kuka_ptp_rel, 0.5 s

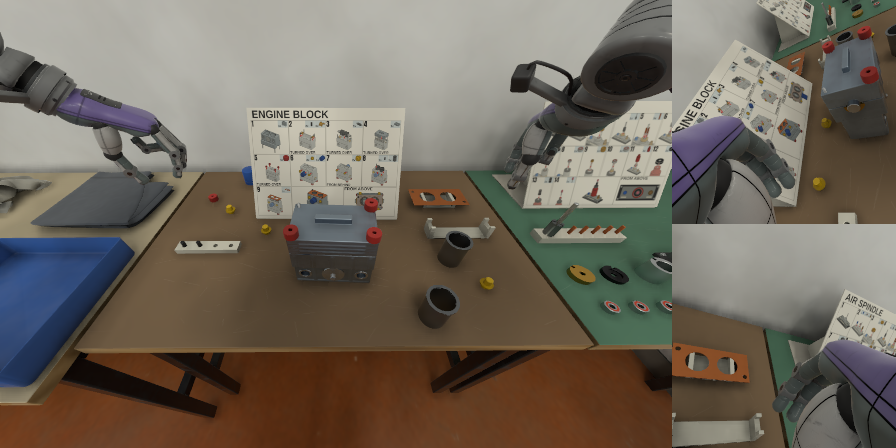R joints 150 65 -109 112 68 -86 78, 530 -326 1044, 0 0 -100, 84 -54 0, 38, tips 15 20 124, 24 73 125, 6 73 125, -10 40 66. L joints 128 67 -84 83 117 -77 -44, 535 320 1044, 0 0 -100, -50 86 0, 38, tips 15 -21 124, 23 -73 126, 7 -74 125, -10 -40 66. Torso joints 383. Base. Head 0 45. Camera 180 -3 1265, 71 0 -71, 0 -100 0

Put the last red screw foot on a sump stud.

R: PTP_REL {A1 0.22, A2 0.93, A3 0.03, A4 0.49, A5 -0.06, A6 0.08, A7 -0.36}
R: GRIP(38.4)
L: PTP_REL {A1 0.35, A2 0.33, A3 0.05, A4 1.30, A5 -0.32, A6 0.15, A7 0.99}
SET_base({forward 35.6, left 54.2, turn_left 0.07})
